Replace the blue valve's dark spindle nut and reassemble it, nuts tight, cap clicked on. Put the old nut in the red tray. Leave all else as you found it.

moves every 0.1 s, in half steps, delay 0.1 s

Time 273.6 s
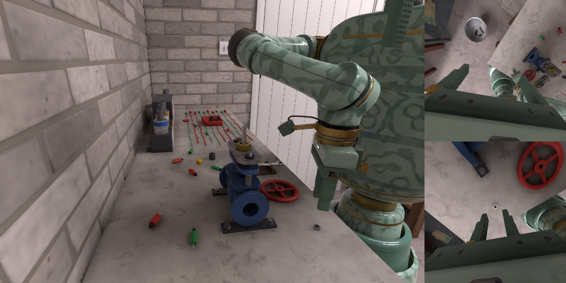C521 R555570342500600500520500598032e522493404 L550498292500600500452501588110e617463277

R502542502e502534500
R500522500
hold
hold
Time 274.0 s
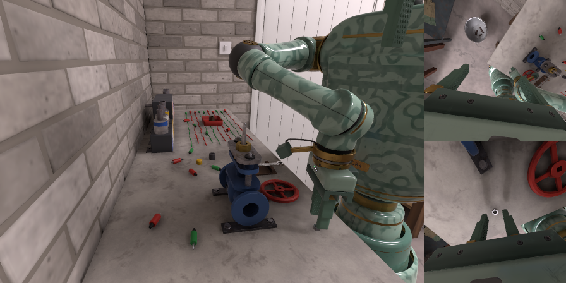C521 R555579342500600500513500599032e523501403 L550498292500600500452500588110e617463277

R500498502
hold
hold
hold
R500508500500502502491
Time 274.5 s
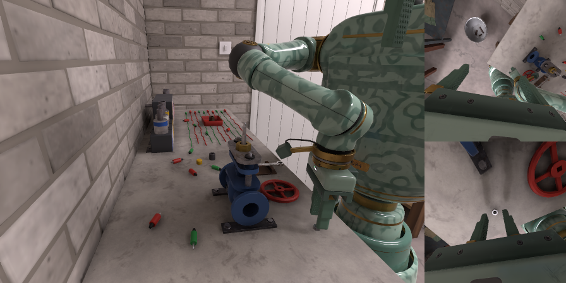C521 R555579342500600500513500599032e522501403 L550498292500600500452500588110e617463277

R500518500500506502500
R502522500
R500518500
R500510500
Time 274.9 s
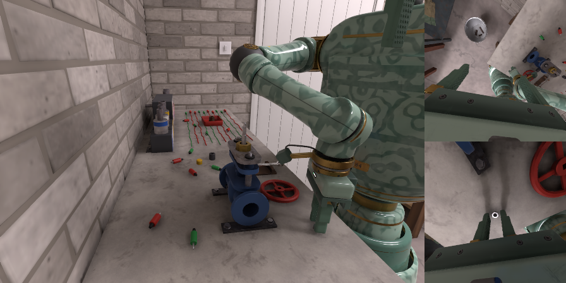C521 R555583342500600500516500599023e523503402 L550498292500600500452500588110e617463277

hold
hold
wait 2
R502498502500500500477
hold
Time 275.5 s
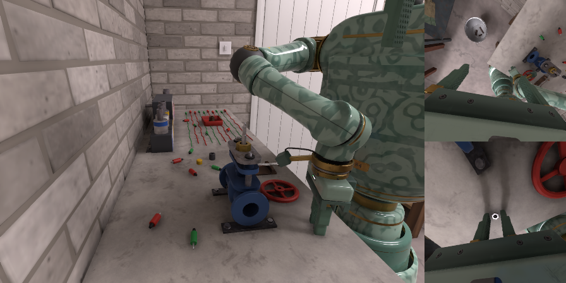C521 R555584342500600500516500599023e523504402 L550498292500600500452500588110e617463277

hold
R500500500
R500494500
R500482500
R500462500500496500500
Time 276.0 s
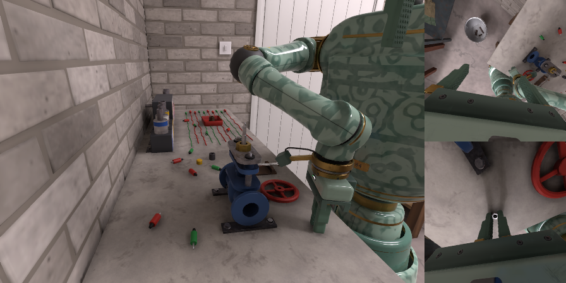C521 R555583342500600500516500599012e523503402 L550498292500600500452500588110e617463277

R500442502500490500500
R496420503500478500500
R492402503500464500500
R486394504502454500500
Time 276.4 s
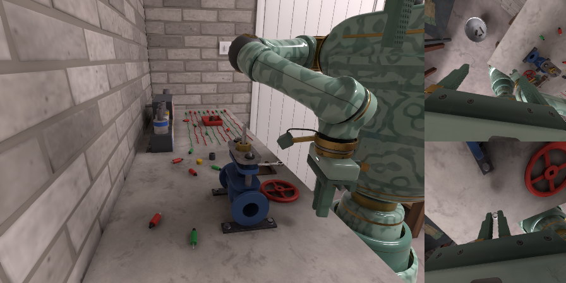C521 R554568342499600499503501600012e522491404 L550498292500600500452500588110e617463277

R479394505502448500500
R467400509502444500500
R455404511502442500500
R439416513502442500500
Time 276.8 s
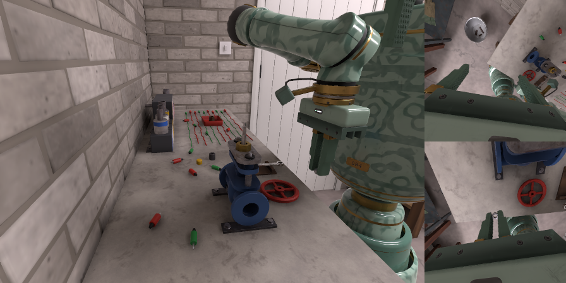C521 R550548343500600500469500595012e521478408 L550498292500600500452500588110e617463277

R423430516502444500500
R412452517500446500500
R406474518500450500500
R414496519500460502500
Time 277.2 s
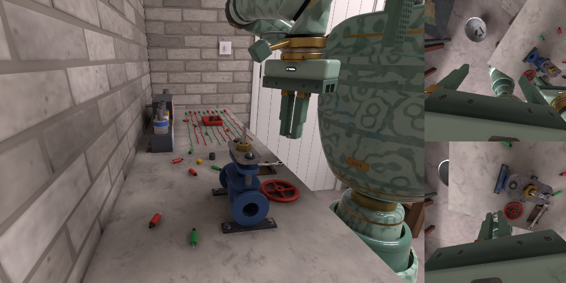C521 R534533346500600500433500574012e520469417 L550498292500600500452500588110e617463277

R435514514500474502500
R463524508500486502500
R484526502
R498520502500500500500
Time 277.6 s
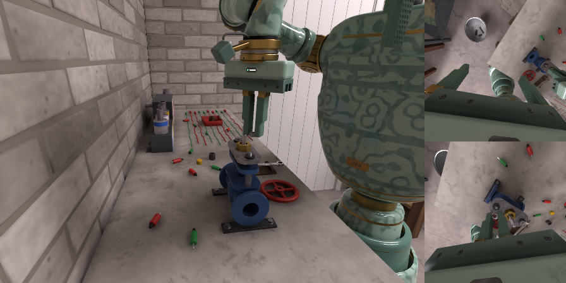C521 R519535349500600500419500558012e518470421 L550498292500600500452500588110e617463277

hold
hold
hold
hold
hold
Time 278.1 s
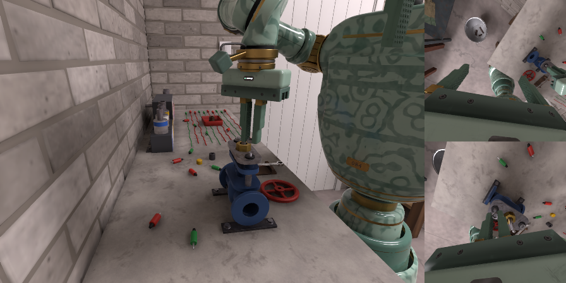C521 R519538349500600500419500558012e517472421 L550498292500600500452500588110e617463277

R500514500
R500528500
R502532500
R502526500
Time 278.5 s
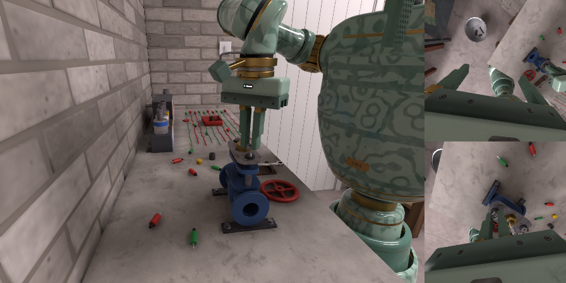C521 R519542349500600500419500558012e517474421 L550498292500600500452500588110e617463277

R500514502
R500506500
hold
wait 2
R500506500500550500500
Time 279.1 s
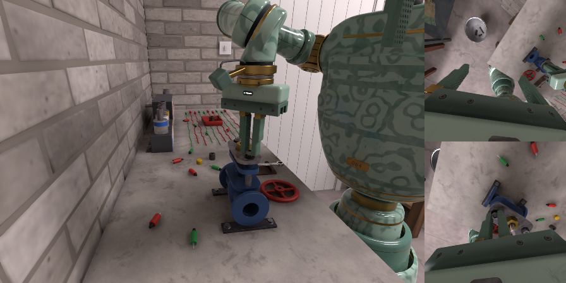C521 R519544349500600500419500558011e516475420 L550498292500600500452501588110e617463277

R500506500500598500500e494518503
R500506500500618500500
R500506500498620500500
R500506500498620500500
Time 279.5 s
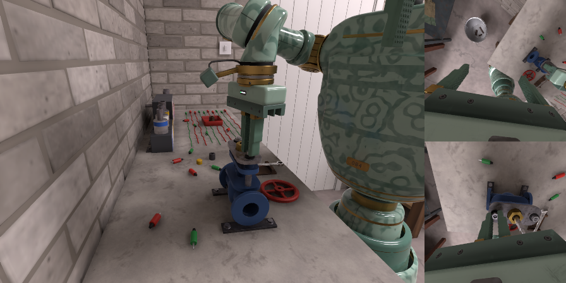C521 R519544349500600500475500597011e515478421 L550497292500600500452501588110e617463277

R500504500498620500500
R500504500498620500500
R500504500498620500500
R500504500498620500500
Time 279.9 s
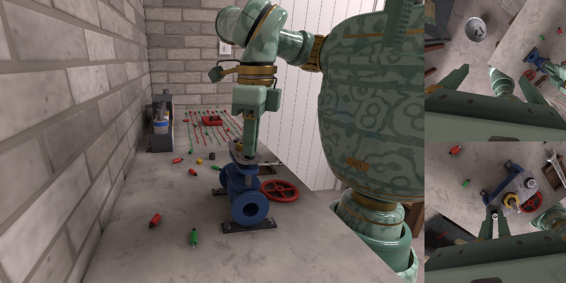C521 R519544349500600501559500581011e515480421 L550498292500600500452501588110e617463277

R500504500498620500500
R500504500498620500500
R500504500498620500500
R500504500498620500500e494526503
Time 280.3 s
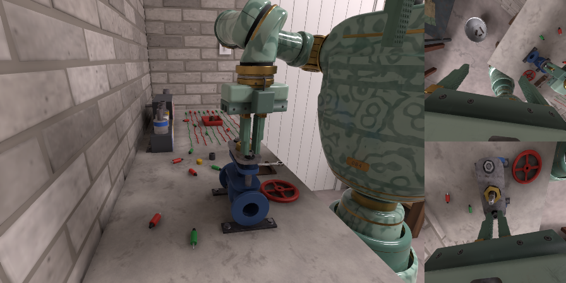C521 R519544349500600501599500515012e514482421 L550498292500600500452501588110e617463277

R500504500498620500500
R500502500498620500500
R500502500498620500500
R500502500498620500500
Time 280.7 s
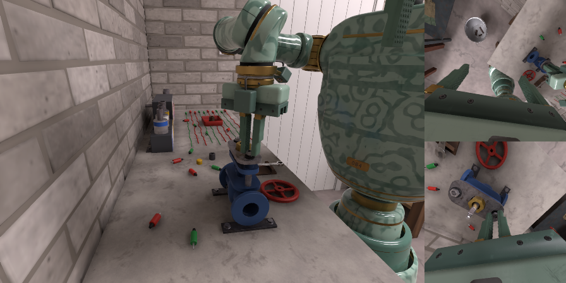C521 R519544349500600500574500433012e513486421 L550498292500600500452500588110e617463277

R500502500498620500500
R500502500498620500500
R500502500498620500500e498530498
R500502500498620500500
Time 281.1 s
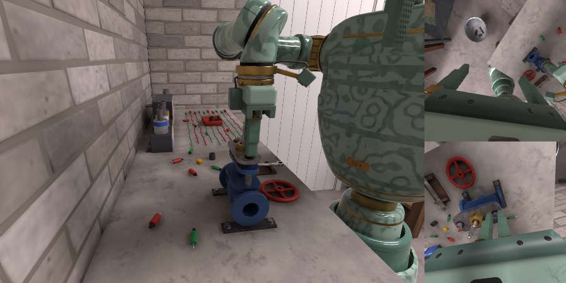C521 R519544349500600500494500400011e513490421 L550498292500600500452500588110e617462277

R500502500498620500500
R500502500498620500500
R500502500498620500500
R500502500498620500500
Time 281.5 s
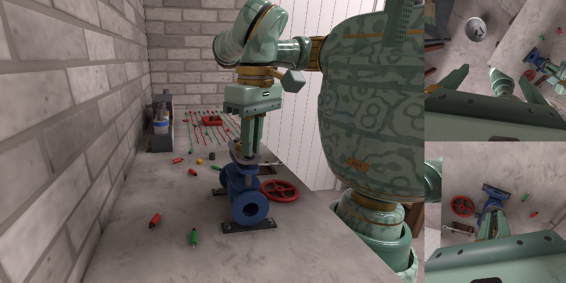C521 R519544349500600500418500442012e513496421 L550498292500600500452500588110e617463277

R500502500498616500500
R500502500498606500500
R500502500498594500500e503534495
R500502500498576500500e509552491
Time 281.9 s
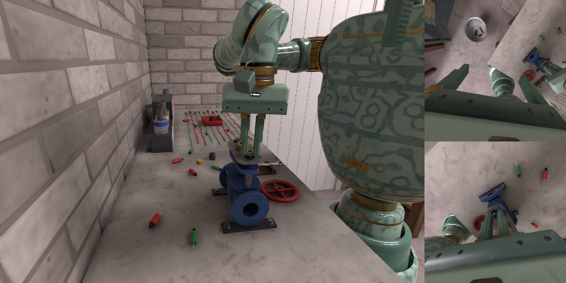C521 R519544349500600501405500531012e513503420 L550498292500600500452500588110e617463277

R500500500498544500500
hold
hold
hold
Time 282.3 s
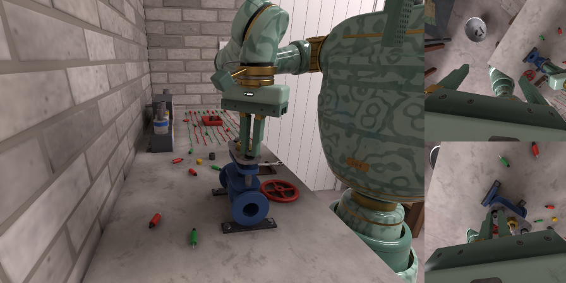C521 R518545349500600500417499556012e514507419 L550497292500600500452501588110e617463277

hold
R500500500500500500511
hold
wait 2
R500500502498486500500
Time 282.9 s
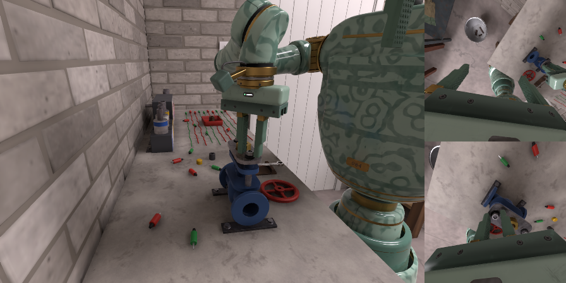C521 R518545349500600501417499556023e514507419 L550498292500600500452500588110e617463277

R500498502500440500500
R502498502502400500500
R502498500500384500500
R502498500500382500500
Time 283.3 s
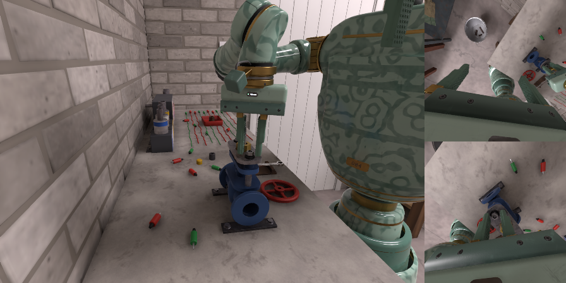C521 R518545349500600500400500507023e513503420 L550498292500600500452500588110e617463277

R500498502502382500500
R500498502502382500500
R500498500500382500500e499480504
R502498500500382500500
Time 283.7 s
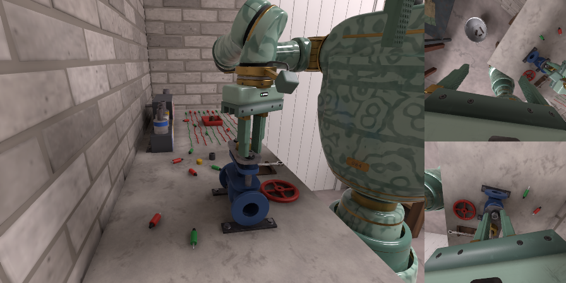C521 R518545349500600500424500435023e513498421 L550498292500600500452500588110e617463277

R502498502500380500500
R500498500500380500500
R500498500500382500500
R502498500500382500500
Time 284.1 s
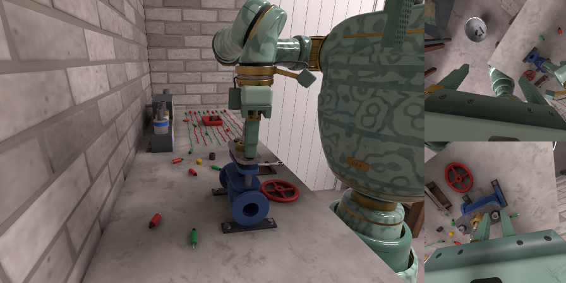C521 R518544349500600500504500400023e513493421 L550498292500600500452500588110e617463277

R502498502500382500500
R502500502500382502500
R500500500500380502500
R500498500502380500500e502488500
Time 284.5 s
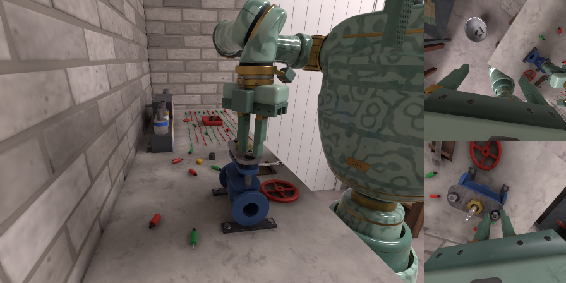C521 R519545349500600500587500450023e513486421 L550498292500600500452501588110e617463277

R502498500502382500500
R502500502500382500500
R500498502500380500500
R500498502500382500500
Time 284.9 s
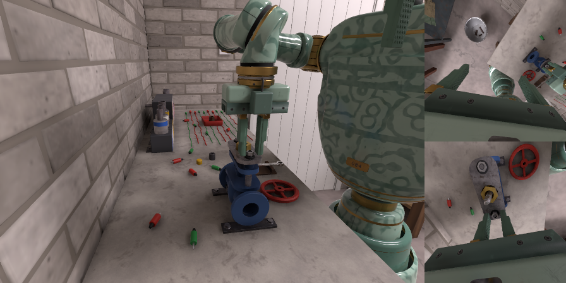C521 R519545349500600500593500537023e514483421 L550498292500600500452501588110e617463277

R500498500500382500500
R500500500502380500500
R500498500502380500500
R502498502500382500500
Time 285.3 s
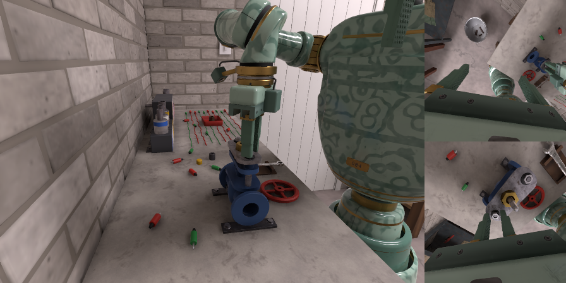C521 R519544349500600500529500596023e515480421 L550498292500600500452501588110e617463277

R502498502500382500500
R500500502500382500500
R500500500502380500500
R500498500502396502500
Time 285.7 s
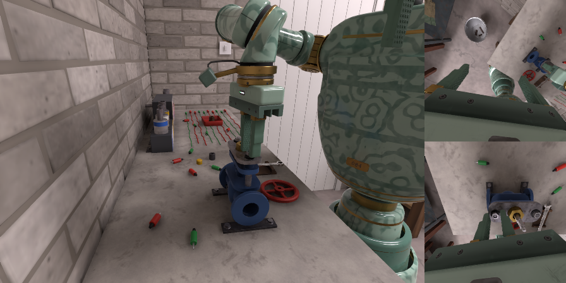C521 R519545349500600500444500583023e515477421 L550498292500600500452501588110e617463277

R502498500500440500500
hold
hold
hold
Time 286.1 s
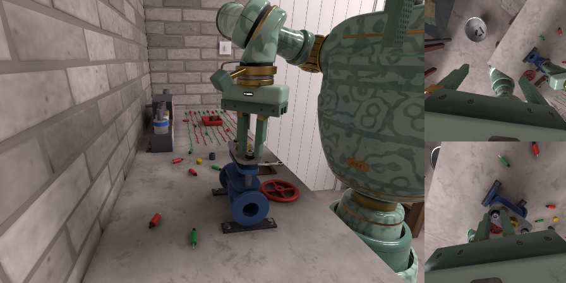C521 R519544349500600500417500556023e516476420 L550498292500600500452500588110e617463277

hold
R500498502500500500477
hold
hold
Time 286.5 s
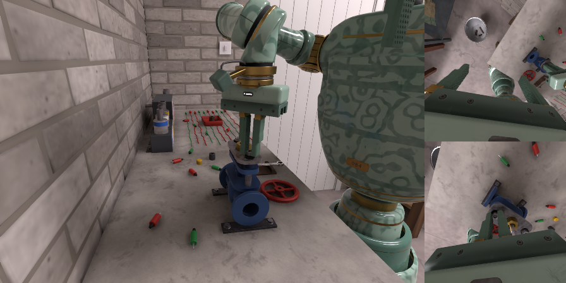C521 R519544349500600500417500556012e516476421 L550498292500600500452500588110e617463277

hold
R500500500500516502500
R500500500500560500500
R500500500500600500500
R500500500498616500500e494516503
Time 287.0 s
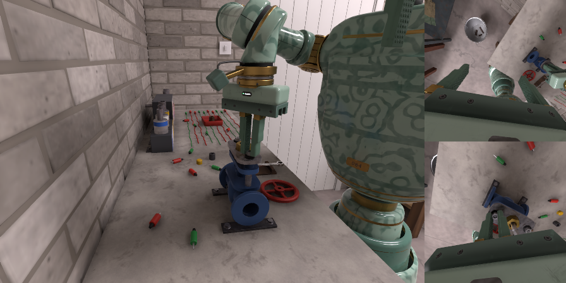C521 R519544349500600500430500571012e516477420 L550497292500600500452500588110e617463277

R500500500498618500500
R500500500498618500500
R500500500498618500500
R500500500498620500500
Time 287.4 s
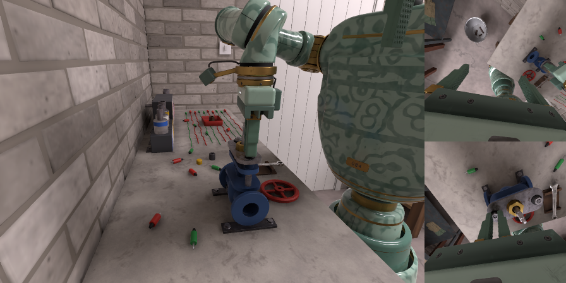C521 R519545349500600500510500599012e515480421 L550498292500600500452501588110e617463277

R500500500498620500500
R500500500498618500500
R500500500498618500500e494524503
R500500500498620500500
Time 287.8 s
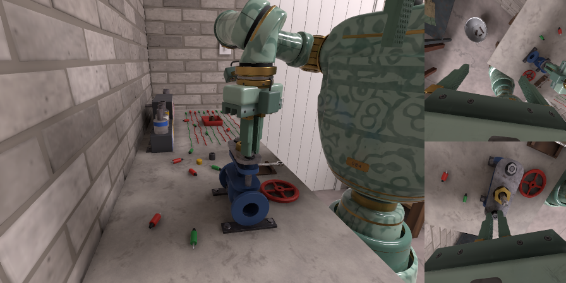C521 R519545349500600501584499554012e514482421 L550498292500600500452501588110e617463277

R500500500498620500500
R500500500498618500500
R500500500498618500500
R500500500500620500500
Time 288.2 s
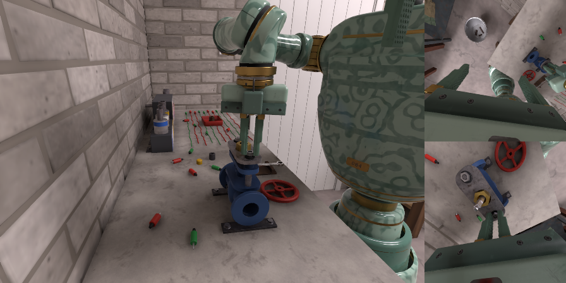C521 R519545349501600500595499468012e513487421 L550498292500600500452500588110e617463277

R500500500500620500500
R500500500500618500500e498526500
R500500500498618500500
R500500500498618500500
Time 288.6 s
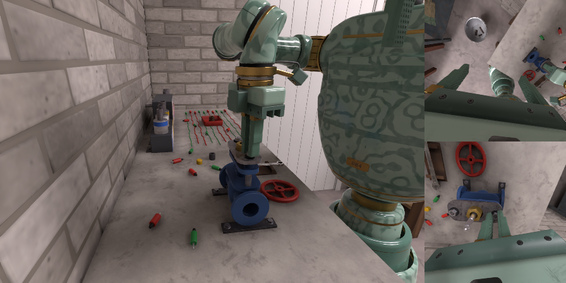C521 R519545349501600500534500406012e513491421 L550498292500600500452500588110e617463277

R500500500500620500500
R500500500500620500500
R500500500498618500500
R500500500498618500500e501532496
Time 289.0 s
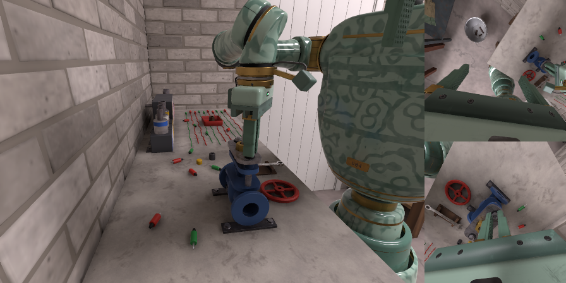C521 R519545349500600500438500421012e513497421 L550498292500600500452500588110e617463277

R500500500498618500500
R500500500498618500500
R500500500498620500500
R498500500498620500500
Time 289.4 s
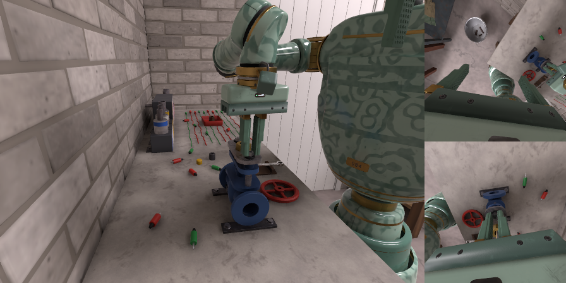C521 R519545349500600500401500488012e513502420 L550498292500600500452500588110e617463277

R498500500498604500500e507532493
R500500500498558500500
R500500500498518500500
hold
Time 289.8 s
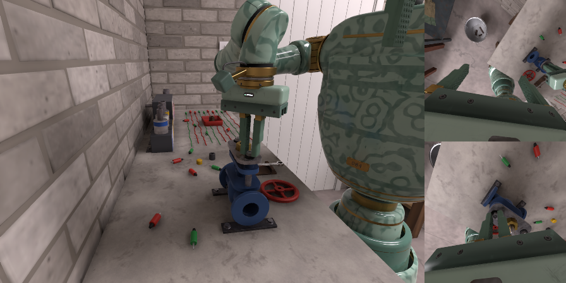C521 R518545349500600500417500555012e514508419 L550498292500600500452500588110e617463277

hold
hold
R500500500500500500511
hold
hold
